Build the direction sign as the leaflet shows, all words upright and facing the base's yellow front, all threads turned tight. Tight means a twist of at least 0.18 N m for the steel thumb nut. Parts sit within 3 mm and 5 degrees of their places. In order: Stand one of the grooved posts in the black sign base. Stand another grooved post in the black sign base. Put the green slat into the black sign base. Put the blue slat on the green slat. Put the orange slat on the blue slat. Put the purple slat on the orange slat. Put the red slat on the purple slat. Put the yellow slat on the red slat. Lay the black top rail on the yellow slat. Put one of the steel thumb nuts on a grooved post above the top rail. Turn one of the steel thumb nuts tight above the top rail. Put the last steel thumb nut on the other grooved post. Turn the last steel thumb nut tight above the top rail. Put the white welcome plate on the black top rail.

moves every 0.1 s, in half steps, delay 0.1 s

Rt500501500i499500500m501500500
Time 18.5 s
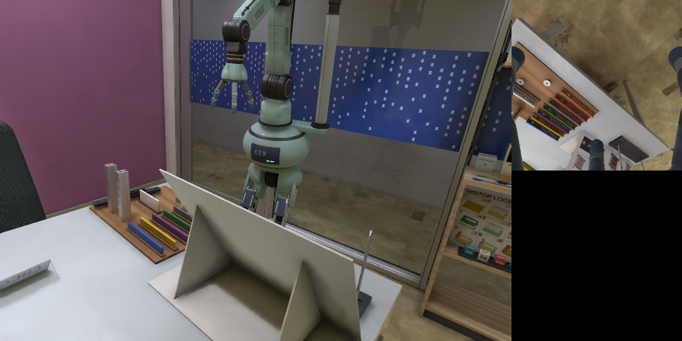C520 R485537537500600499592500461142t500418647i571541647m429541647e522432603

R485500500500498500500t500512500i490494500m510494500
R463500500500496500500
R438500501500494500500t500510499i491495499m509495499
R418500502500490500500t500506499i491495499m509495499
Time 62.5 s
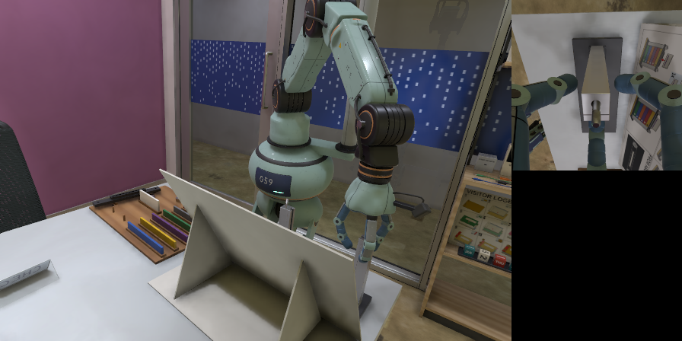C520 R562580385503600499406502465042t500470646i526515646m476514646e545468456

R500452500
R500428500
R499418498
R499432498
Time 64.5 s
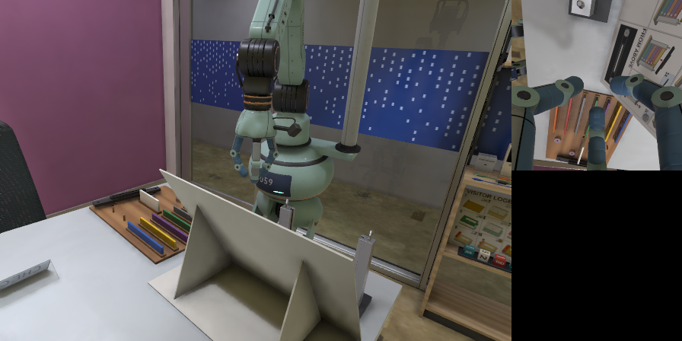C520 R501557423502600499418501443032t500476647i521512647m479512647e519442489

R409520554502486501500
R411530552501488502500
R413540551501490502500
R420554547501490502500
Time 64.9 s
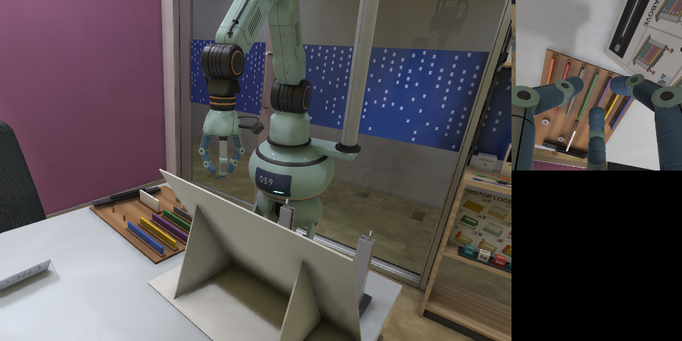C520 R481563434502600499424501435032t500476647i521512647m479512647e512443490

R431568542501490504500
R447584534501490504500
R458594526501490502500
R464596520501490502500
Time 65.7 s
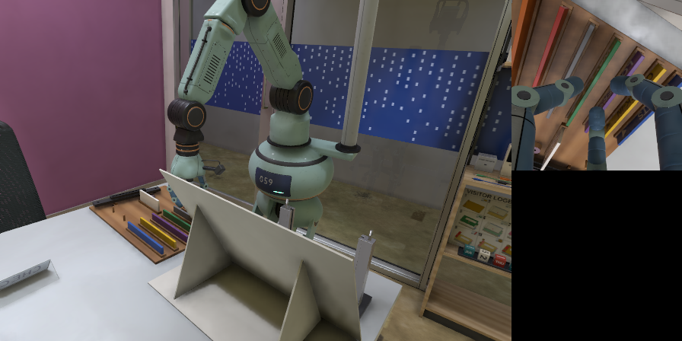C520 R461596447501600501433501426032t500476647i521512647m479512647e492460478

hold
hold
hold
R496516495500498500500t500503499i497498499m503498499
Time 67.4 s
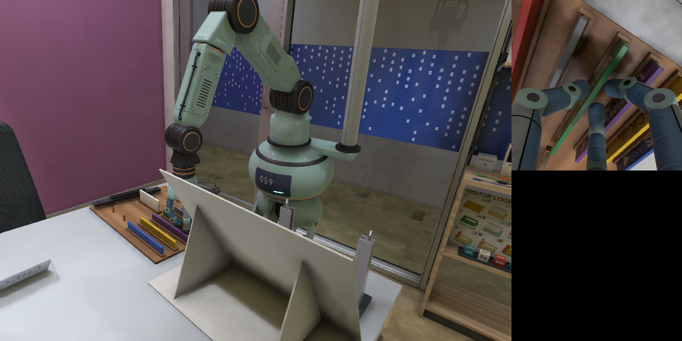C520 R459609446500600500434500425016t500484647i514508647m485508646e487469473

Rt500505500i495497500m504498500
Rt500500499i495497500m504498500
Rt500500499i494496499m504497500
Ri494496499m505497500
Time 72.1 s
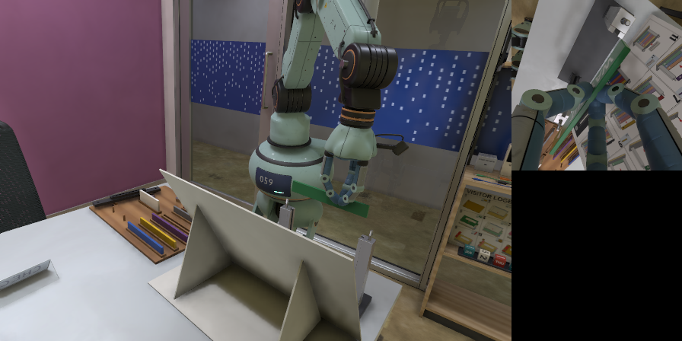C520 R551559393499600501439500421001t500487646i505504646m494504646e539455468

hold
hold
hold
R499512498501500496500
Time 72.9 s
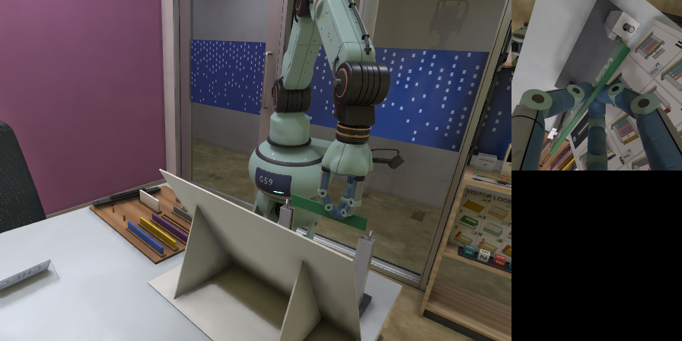C520 R551566393503600501439503421001t500487646i505504646m494504646e538457465

hold
hold
R498502501
R498504501499498502500
R498506501
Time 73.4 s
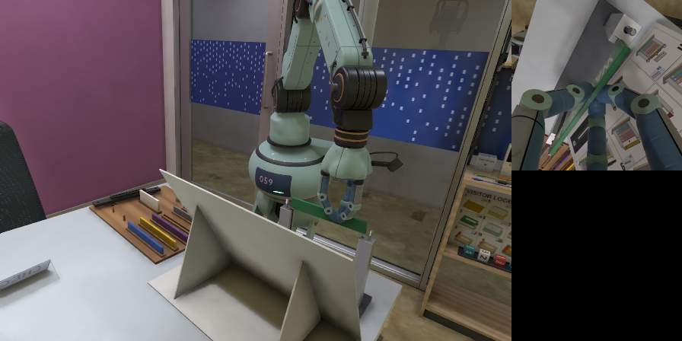C520 R551567393504600501439503421001t500487646i505504646m494504646e538457465

R500506500
R500506500
R498506501
R499508502
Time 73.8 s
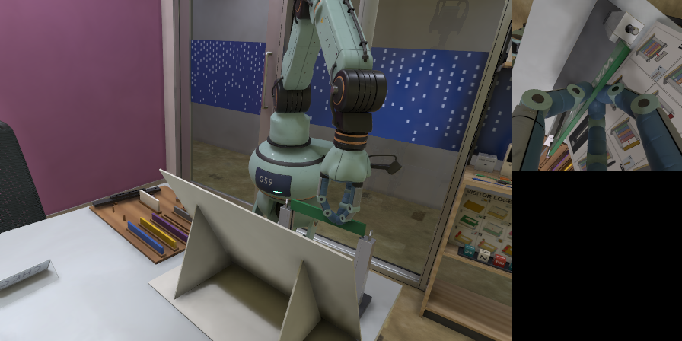C520 R550568393503600501440502420001t500487646i505504646m494504646e538458464

R501508502
R500510500
R500510500
R500506500
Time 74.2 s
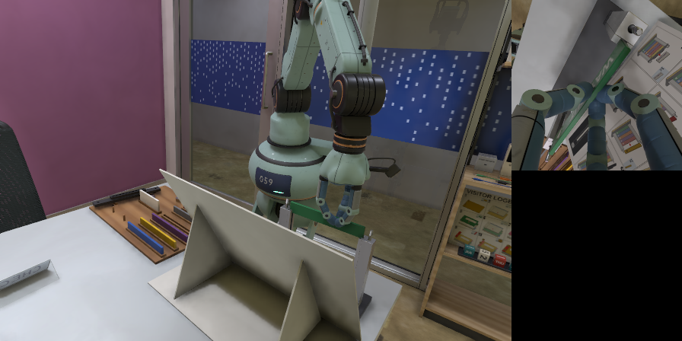C520 R550570393503600501440503420001t500487646i505504646m494504646e538459463

R500502500
hold
hold
R500518500501500502500
R502538499499500504500
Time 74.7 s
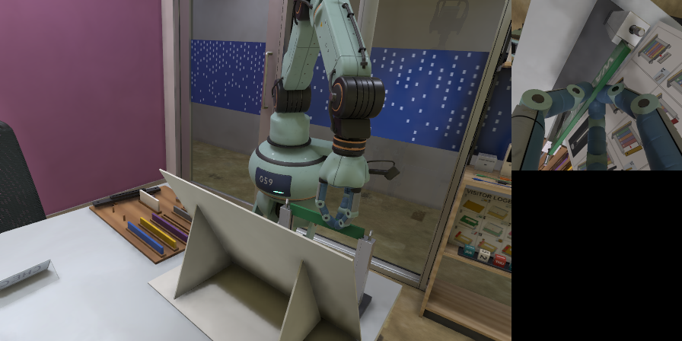C520 R550571393503600501440502420001t500487646i505504646m494504646e538459463

R502552499499500504500
R502558499499500504500
R501566502
R501576502
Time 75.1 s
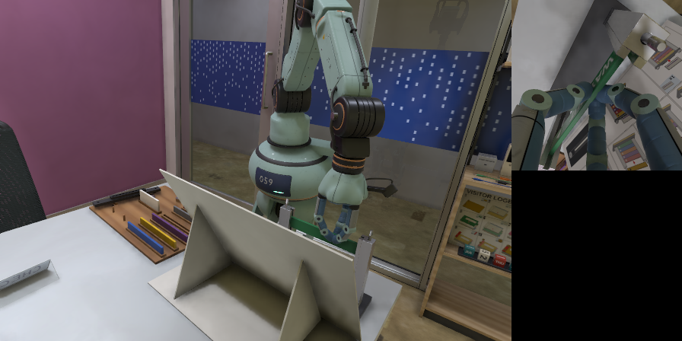C520 R551582393500600501440500420001t500487646i505504646m494504646e540465457

R501582502
R500578500
R498568501
R498556501
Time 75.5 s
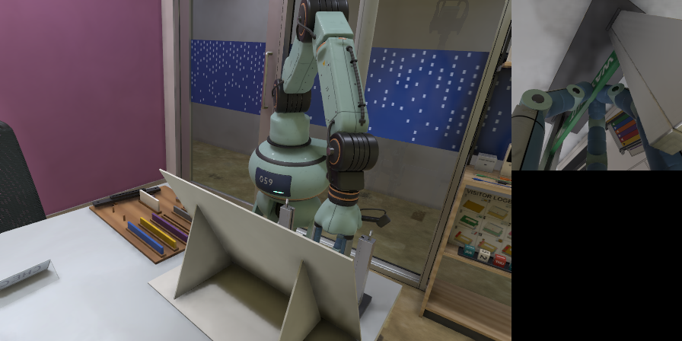C520 R551600393500600501440500420001t500487646i505504646m494504646e540475451

R501542502
R499528502
R498512501
hold
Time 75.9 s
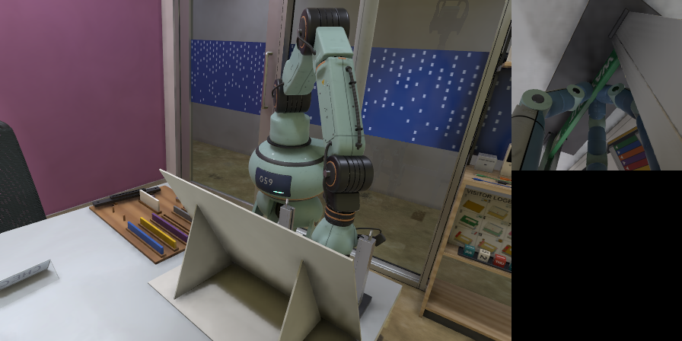C520 R550608393500600501440500420001t500487646i505504646m494504646e541479448

hold
Rt500514493i482489487m517490488
Rt500505498i493496497m506496497
Rt500499500i501500500m499500500
Rt500497500i503501500m497501500
Rt500496499i504502499m496502499
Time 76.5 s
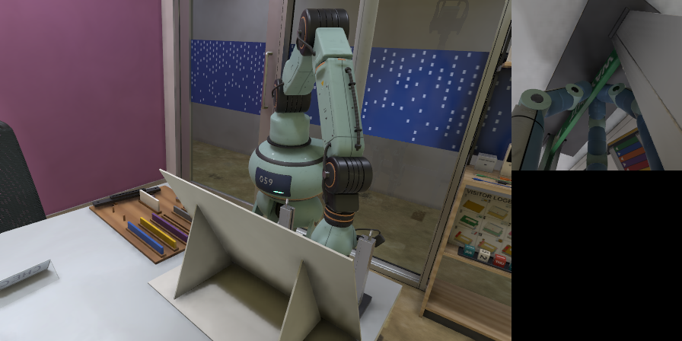C520 R550608393500600500440500420006t500485647i507505647m492505647e541479448

Rt500488499i514507499m488506499
Rt500490500i516508500m488507500
Rt500497501i510505501m491505501
R502496499
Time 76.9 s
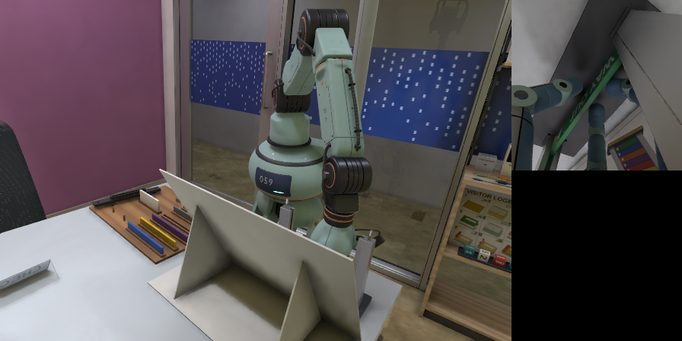C520 R550608393500600500440500420031t500475646i520512646m481511646e541479448

R502480499t500502500
R500458500i499499500
R499434498
R499420498
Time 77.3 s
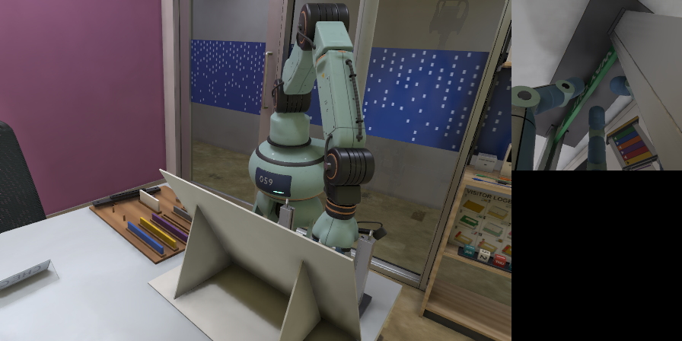C520 R550599393500600500440500420030t500477646i520512647m480512647e540474452

R499410498
R500408500
R502408499
R501410498
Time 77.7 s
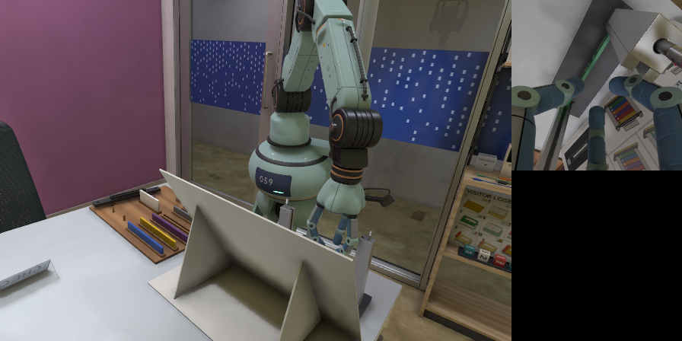C520 R550579393500600500440500420030t500477646i520511647m480512647e539463460

R499414498
R500422500
R500440500
R499456498t500499500i501501500
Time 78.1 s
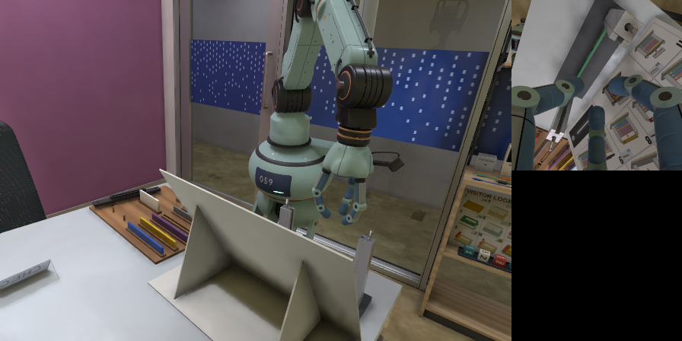C520 R551563393500600500440500420030t500477646i520511647m480512647e539456466

R499456498
R496444499
R472436506500502500500
R444438514
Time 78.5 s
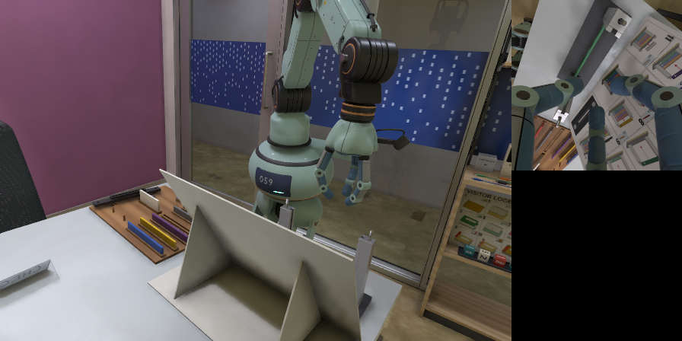C520 R548551393500600500439500420031t500476647i521512647m480512647e537451471

R419458523
R406482526502502499500
R398494529
R398498529
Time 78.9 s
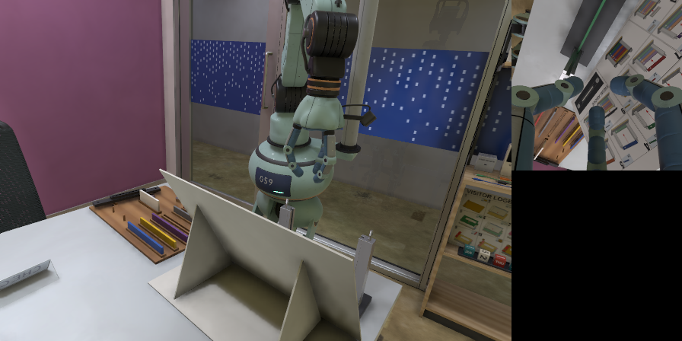C520 R529545399501600500439501421031t500476646i521512647m480512647e530447478

R398500529501502502500
R398500529
R398500529
R398500529
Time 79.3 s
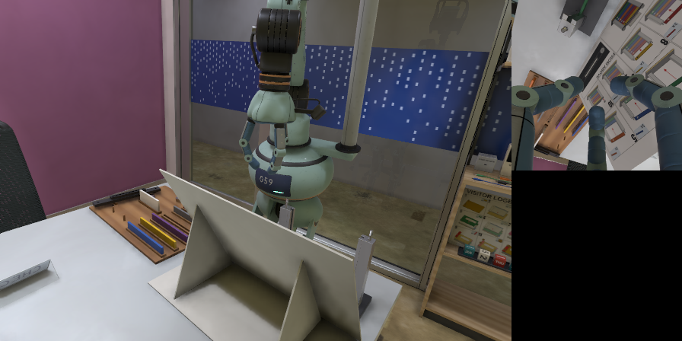C520 R507545406500600500438500422031t500476647i521512647m480512647e522445482

R400500528500502500500
R398500529
R400500528501502502500
R398500529
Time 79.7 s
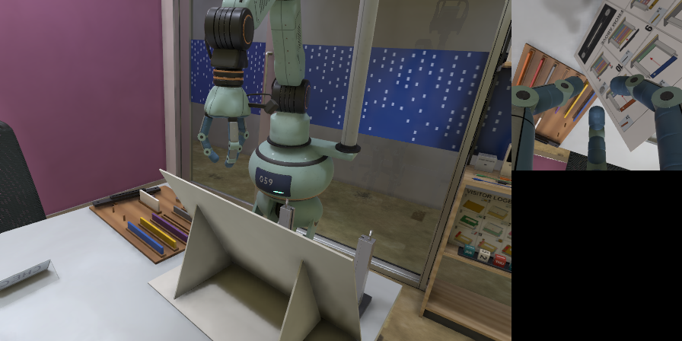C520 R484545412501600500437500422031t500476646i521512647m480512647e515446484

R400500528
R398500529501502502500
R398502529
R398504529
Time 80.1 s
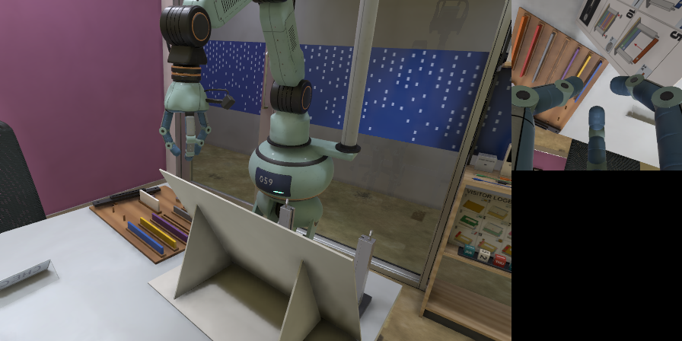C520 R462545418500600500436500423031t500476646i521512647m480512647e506448484

R402518528
R411536525500502500500
R431564519
R456584512501502502500
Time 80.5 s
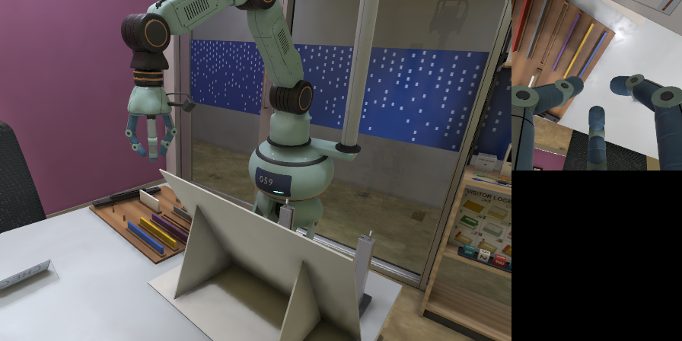C520 R444553424501600500436501424031t500476646i521512647m480512647e496455482

R479600506
R494604502
R501604502
R501602502498502501500
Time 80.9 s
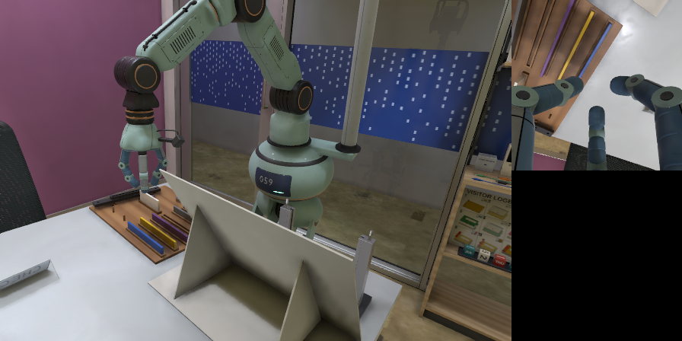C520 R440575425500600501435501424031t500476647i521512647m480512647e489464476

R501600502
R500592500501502502500
R502572499
R502546499
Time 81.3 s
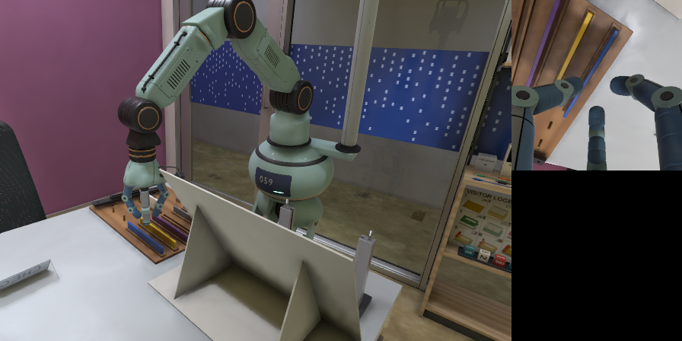C520 R440595425500600501434501425031t500476647i521512647m480512647e485474471

R501522502498500501500
hold
R500500500
hold
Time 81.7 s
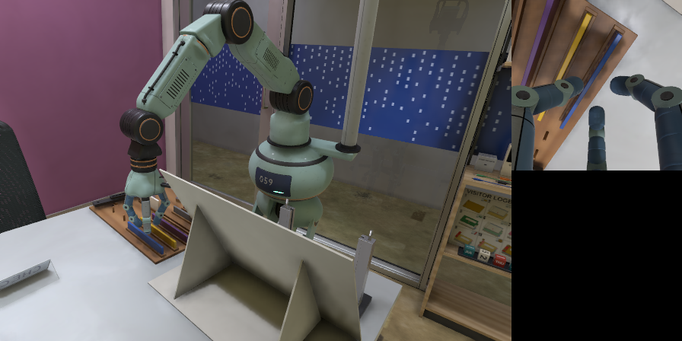C520 R441598425500600500434500425031t500476647i521512647m480512647e484475470

R500504500i499499500
R500518500t500505498i494496497m506496497
R499532498t500502500i498499500m501499500
R499538498t500505498i493496497m507496497
R499534498t500510496i487493494m513493494
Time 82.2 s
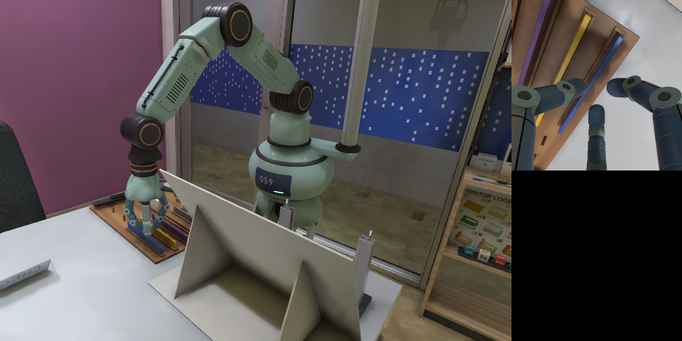C520 R440602424500600500434500425025t500479646i517510646m483510646e482479468

R500532500t500501500i498499500m502499500
R500528500t500495502i506504503m493504503
R500518500i509505504m491505504
Rt500497502
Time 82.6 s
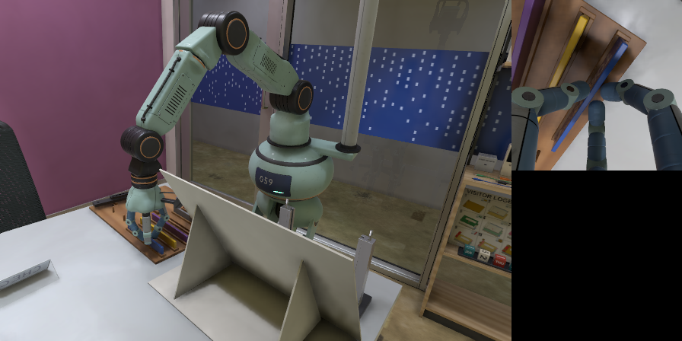C520 R440609424500600501434500425021t500480645i515509645m485509645e481483467

hold
Rt500504500i497498500m503498500
Rt500505500
Rt500505500i496498500m504498500
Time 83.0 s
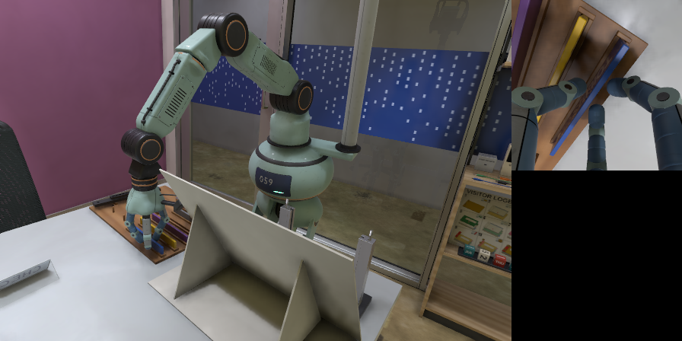C520 R440609424500600500434500425021t500482647i516509646m484509646e481483467

Rt500505500i496498500m504498500
Rt500505500i496498500
Rt500505500i496498500m504498500
Rt500503500i496498500m504498500
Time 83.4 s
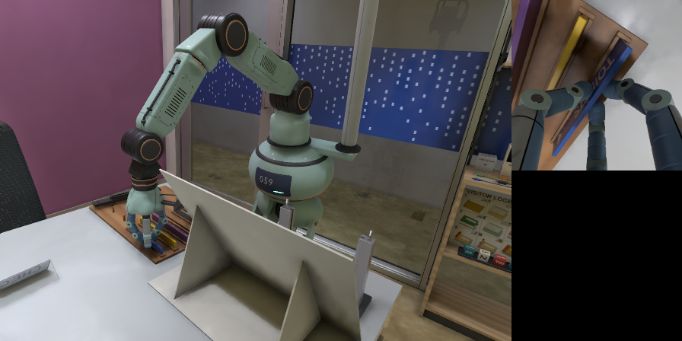C520 R440609424500600500434500425012t500487647i512507647m488507647e481483467

Rt500500499i496497500m504497500
Rt500499499i496497500m504497500
Ri495496500m505496500
Ri495496500m505496500
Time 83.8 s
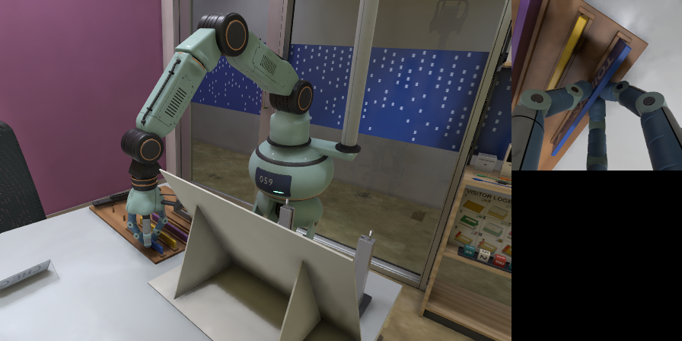C520 R440609424500600500434500425007t500485647i508505647m492505647e481483467

Rt500502499i498498499m502498499
Rt500510496i491494493m509494493
Rt500517491i482490486m518490486
Rt500520489i478487482m522487482
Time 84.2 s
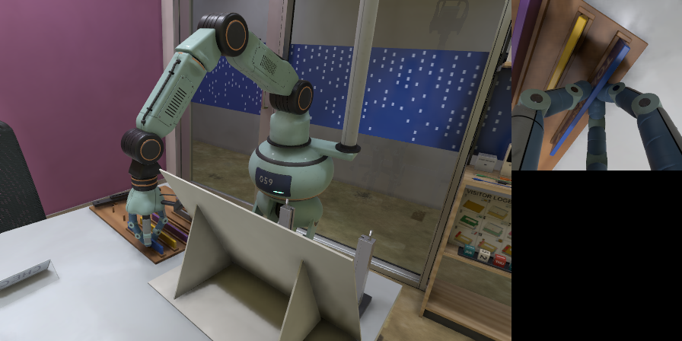C520 R440609424500600500434500425002t500487646i506504646m494504646e481483467

Ri478487482m522487482
hold
hold
R500486500
R500468500
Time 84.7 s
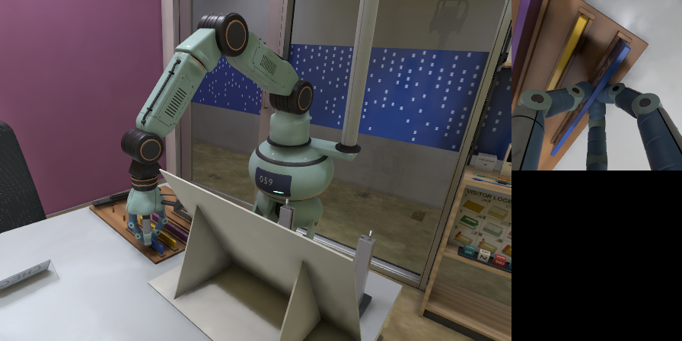C520 R440609424500600500434500425001t500487646i505504646m495504646e481482467

R500452500
R500442500
R500420500
R500402500
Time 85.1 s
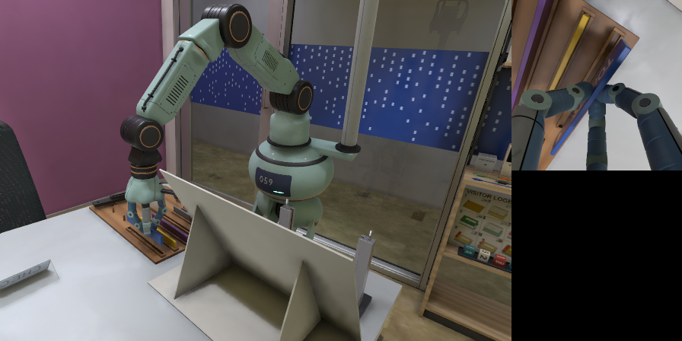C520 R440598424500600500434500425001t500487646i505504646m495504646e485474471

R499394498500498500500
R499392498
R498392501
R499392498
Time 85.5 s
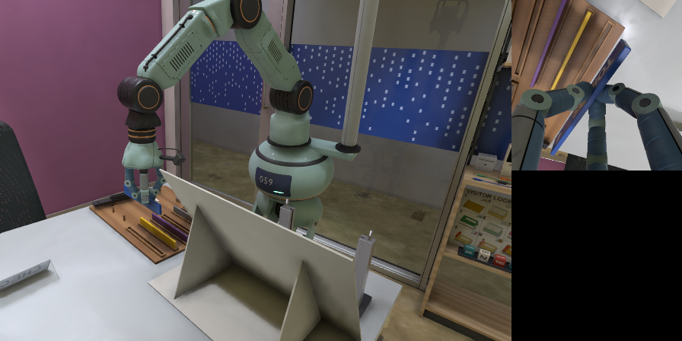C520 R440574424499600500435499424001t500487646i505504646m495504646e491462478

R509394495
R526400491502498499500
R553418483
R577440478
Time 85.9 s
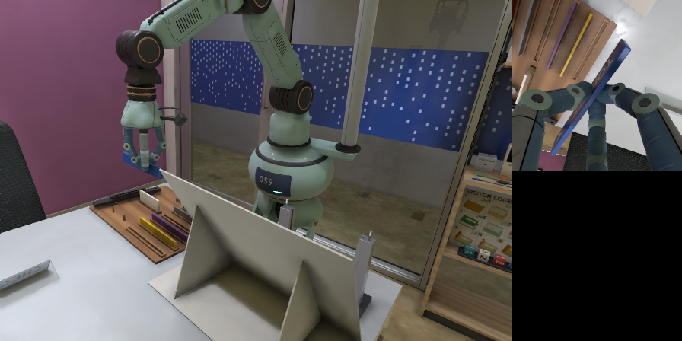C520 R444552423499600500435499424001t500487646i505504646m495504646e499453483

R594468474
R604488471499498498500
R606498470
R604500471
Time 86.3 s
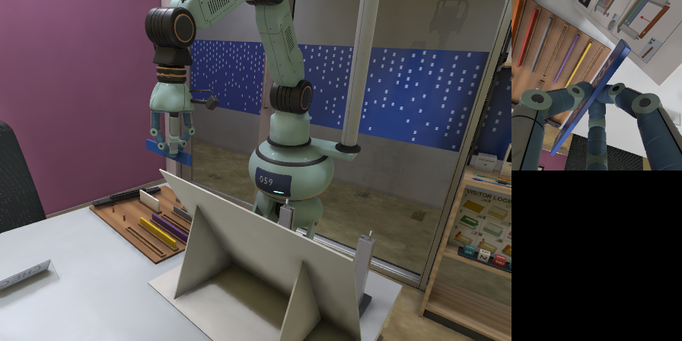C520 R465546417499600500436499423001t500487646i505504646m495504646e509447484

R604500471
R606500470
R606500470
R604500471500498500500
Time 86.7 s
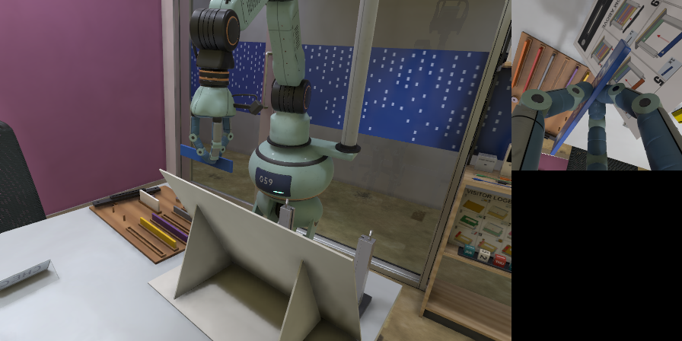C520 R488546410499600500436500423001t500487646i505504646m495504646e517445483

R604500471
R606500470
R606500470
R604500471499498498500
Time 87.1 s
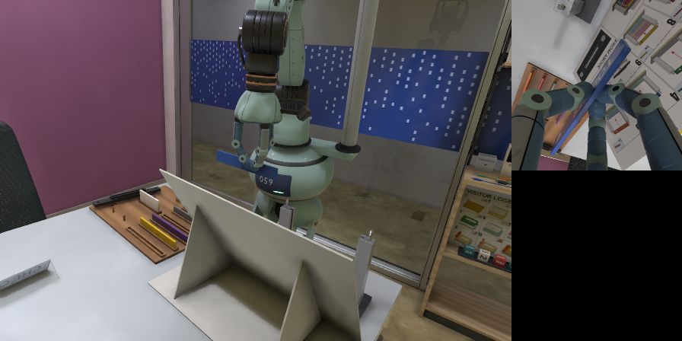C520 R511546404499600500437499423001t500487646i505504646m495504646e525446480

R604500471
R604502471
R604506471
R602514471
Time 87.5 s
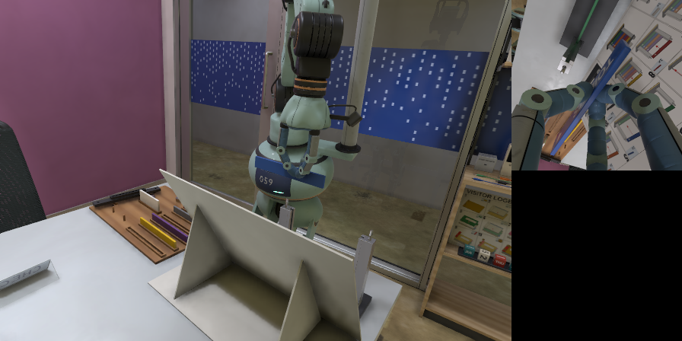C520 R534546397499600500437500422001t500487646i505504646m495504646e533448475

R583538477499498498500
R560560485
R531564491
R510554497
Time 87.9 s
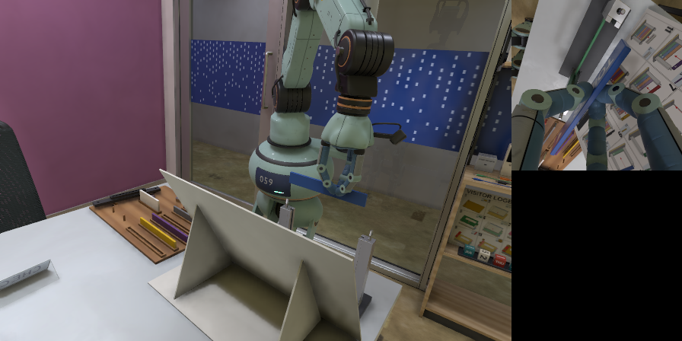C520 R550556393499600501438500422001t500487646i505504646m495504646e538454468

R498530501
hold
hold
hold
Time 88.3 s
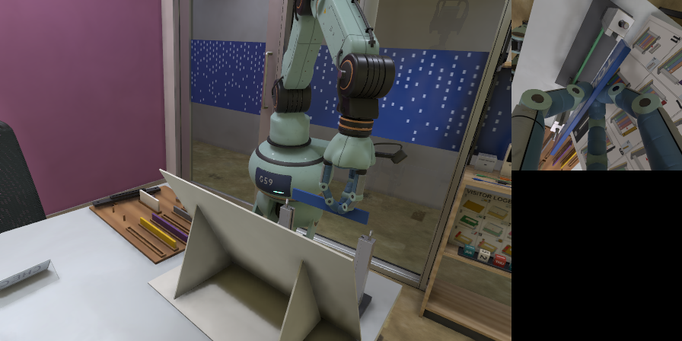C520 R550561393500600500438500422001t500487646i505504646m495504646e538455467

R501512502501498498500
R501524502503498497500
R501528502505500496500
R502524499505500496500
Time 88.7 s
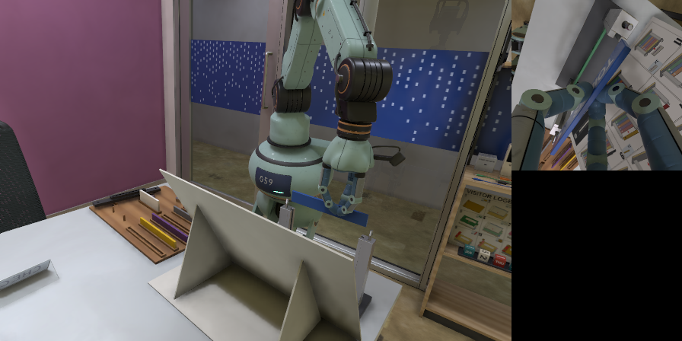C520 R550564393501600502438502421001t500487646i505504646m495504646e538457465

R502514499
hold
hold
hold
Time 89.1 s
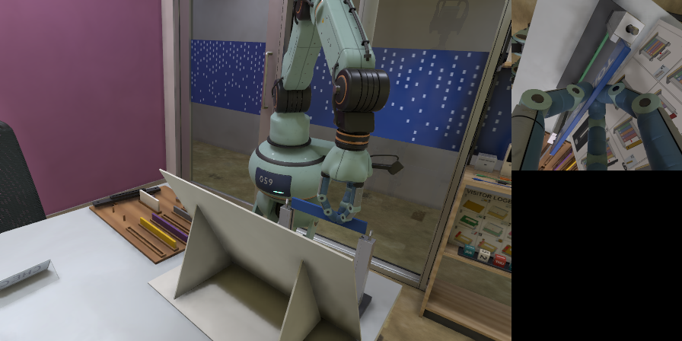C520 R551567393503600504439504421001t500487646i505504646m495504646e538458464

R498500501498500499500
R498502501
R498504501
R498506501
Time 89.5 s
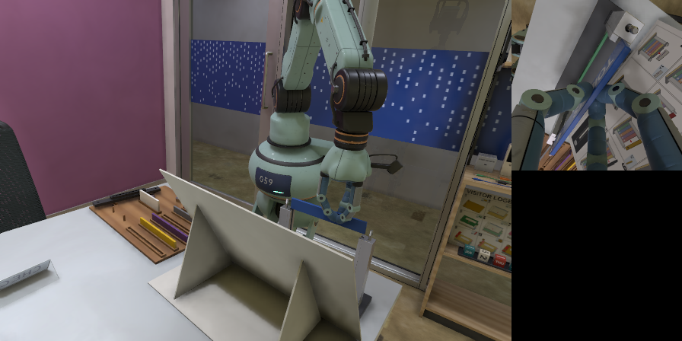C520 R550567393503600502439504421001t500487646i505504646m495504646e538458464

R498508501
R499508502
R499508502
R500508500
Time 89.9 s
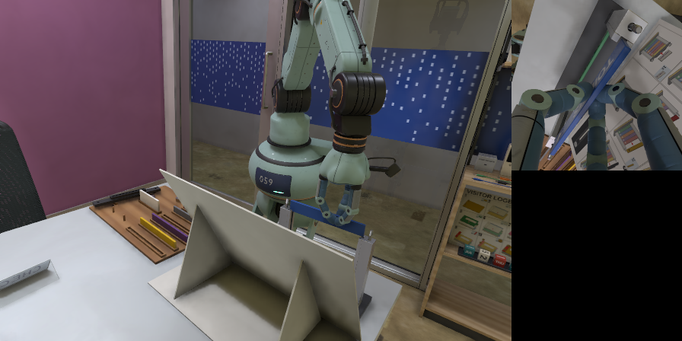C520 R550569394503600502439504421001t500487646i505504646m495504646e538459463

R500510500
R500510500
hold
hold
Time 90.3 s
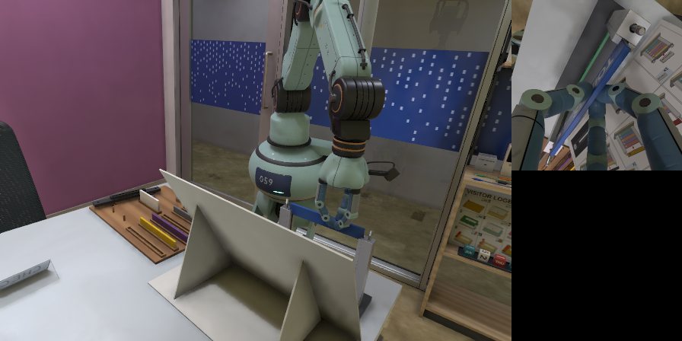C520 R550571393503600502439504421001t500487646i505503646m495503646e538459463

hold
R500516500499500502500
R500532500497500503500
R500542500497500505500
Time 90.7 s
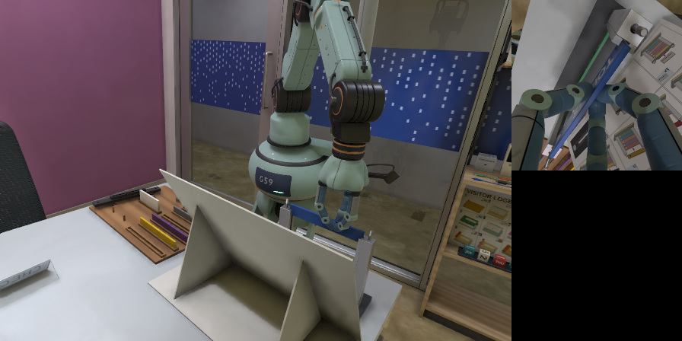C520 R550574393502600501438502421001t500487646i505503646m495503645e538460462

R500546500497500505500
R501556502
R499568502
R500570500
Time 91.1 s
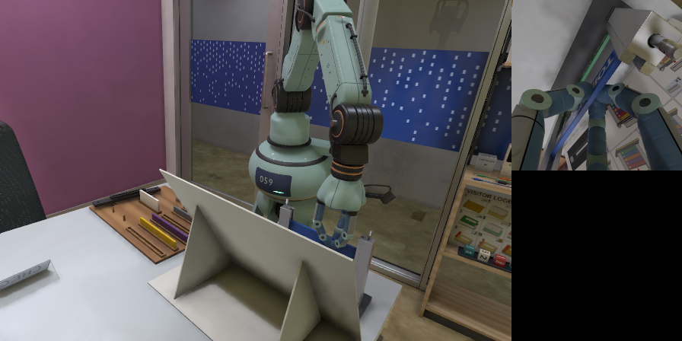C520 R550586393500600500438500421001t500487646i505503646m495503645e540466457

R498570501
R498556501
R499542502
R499530502
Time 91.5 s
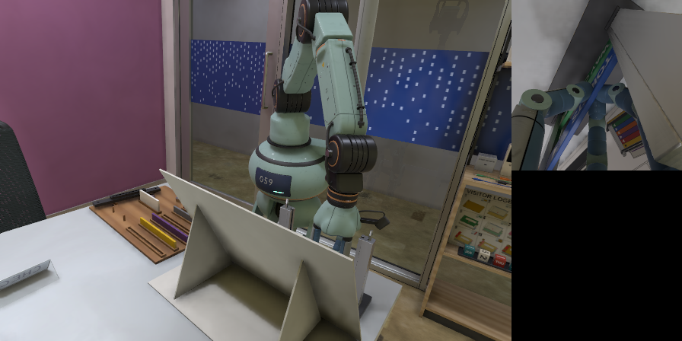C520 R550599393500600500438500421001t500487646i505503646m495503645e540473452

R498522501m521487484
R498516501
hold
hold
